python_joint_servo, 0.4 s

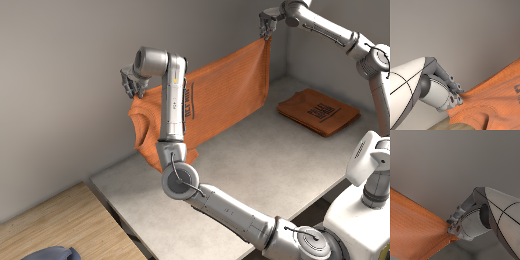R joints 121 61 -80 69 88 -76 35, 763 -294 534, 23 0 -97, 97 1 23, 0, tips 17 42 135, 26 55 136, 4 53 135, -11 52 131. L joints 104 54 -41 67 64 -95 29, 758 309 535, 23 0 -97, -97 0 -23, 0, tips 17 -40 135, 26 -54 136, 7 -56 136, -11 -51 132. Torso joints 575. Base. Camera -275 799 1195, 66 -45 -60, -61 -79 -8
right.servo_j([2.110, 1.073, -1.390, 1.197, 1.538, -1.326, 0.607])
right.gripper.move(0.000)
right.move_thumb(0.017, 0.042, 0.135)
right.move_index(0.026, 0.055, 0.136)
right.move_middle(0.004, 0.053, 0.135)
right.move_ring(-0.011, 0.052, 0.131)
left.servo_j([1.812, 0.935, -0.713, 1.163, 1.109, -1.657, 0.511])
left.gripper.move(0.000)
left.move_thumb(0.017, -0.040, 0.135)
left.move_index(0.026, -0.054, 0.136)
left.move_middle(0.007, -0.056, 0.136)
left.move_ring(-0.011, -0.051, 0.132)
torso.move(0.575)
base.move(0.000, 0.000, 0.000)

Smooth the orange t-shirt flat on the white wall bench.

right.servo_j([2.116, 1.186, -1.409, 1.418, 1.591, -1.387, 0.713])
right.move_thumb(0.022, 0.083, 0.112)
right.move_index(0.018, 0.030, 0.123)
right.move_middle(0.006, 0.042, 0.128)
right.move_ring(-0.011, 0.052, 0.132)
left.servo_j([1.726, 1.033, -0.673, 1.407, 1.198, -1.765, 0.638])
left.move_thumb(0.023, -0.083, 0.112)
left.move_index(0.018, -0.029, 0.123)
left.move_middle(0.005, -0.042, 0.129)
left.move_ring(-0.011, -0.052, 0.132)
